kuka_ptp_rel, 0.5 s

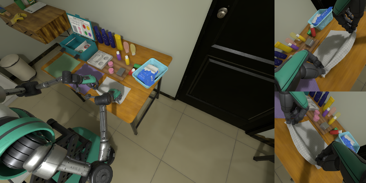R joints 13 49 -8 127 42 -73 16, 472 -237 774, -1 0 -100, 95 31 -1, 0, tips 13 44 124, 22 51 126, 1 51 126, -13 47 122, -28 49 110. L joints 49 15 -55 108 19 -84 35, 490 -56 771, 0 1 -100, -90 44 1, 0, tips 17 -41 126, 19 -55 126, 8 -52 127, -12 -47 122, -27 -49 109. Torso joints 170. Base. Camera 227 -613 1528, 42 30 -86, 48 -87 -7

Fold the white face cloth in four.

R: PTP_REL {A1 11.56, A2 -2.91, A3 -4.72, A4 -8.21, A5 1.66, A6 -2.72, A7 -2.98}
L: PTP_REL {A1 4.93, A2 -3.40, A3 2.54, A4 -8.95, A5 3.15, A6 2.05, A7 -4.16}
